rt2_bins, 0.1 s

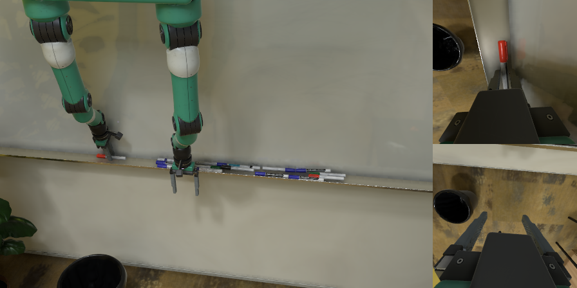R 151 -120 717, 0 0 -100, 0 -100 0, 80. L 305 258 741, 30 0 -96, 96 2 30, 21. Base. Camera -1222 -577 1910, 81 19 -56, 20 -98 -4

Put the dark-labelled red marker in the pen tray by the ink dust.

0 128 128 128 128 128 128 0 128 128 129 128 128 128 162 128 128 128
